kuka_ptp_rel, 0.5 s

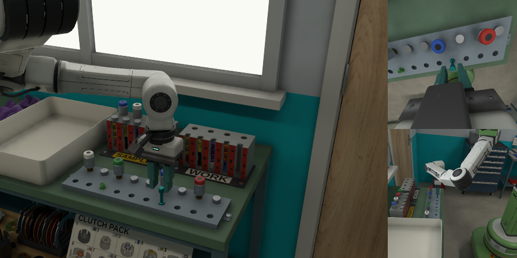R joints -61 62 113 114 -55 -83 -61, 639 -40 874, 0 0 -100, -1 -100 0, 27. Torso joints 548. Base. Camera -131 -412 1434, 84 32 -44, 36 -93 2

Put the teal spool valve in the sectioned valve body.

PTP_REL {A1 0.05, A2 -0.62, A3 0.50, A4 -0.95, A5 0.65, A6 0.62, A7 0.18}
GRIP(10.0)
